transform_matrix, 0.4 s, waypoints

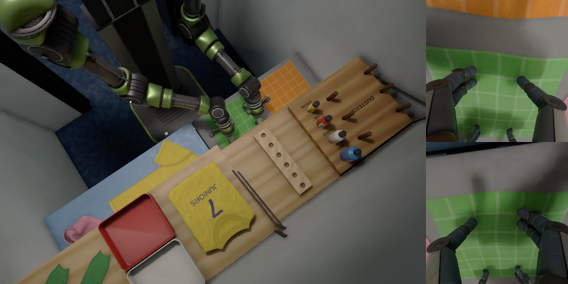R 442 110 -1, 0 0 -100, -100 1 0, 69, tips 0 -44 145, 12 42 146, -12 42 146. L 446 272 -2, 0 0 -100, 100 -5 0, 69, tips 0 44 146, 12 -43 146, -12 -43 146. Base. Camera 664 -109 1376, -16 10 -98, 57 82 0
right matrix: -0.012 -1.000 0.000 0.442 -1.000 0.012 -0.001 0.110 0.001 0.000 -1.000 -0.001; gripper: 0.069; thumb: 0.000 -0.044 0.145; index: 0.012 0.042 0.146; middle: -0.012 0.042 0.146
left matrix: 0.055 0.999 -0.001 0.446 0.999 -0.055 0.003 0.272 0.003 -0.001 -1.000 -0.002; gripper: 0.069; thumb: 0.000 0.044 0.146; index: 0.012 -0.043 0.146; middle: -0.012 -0.043 0.146
base: 0.000 0.000 0.000

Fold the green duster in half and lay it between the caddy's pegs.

right matrix: -0.004 -1.000 0.003 0.442 -1.000 0.004 0.001 0.110 -0.001 -0.003 -1.000 -0.007; index: 0.012 0.043 0.147; middle: -0.012 0.043 0.147
left matrix: 0.055 0.998 -0.001 0.446 0.998 -0.055 0.009 0.272 0.009 -0.001 -1.000 -0.008
base: 0.000 -0.001 0.000
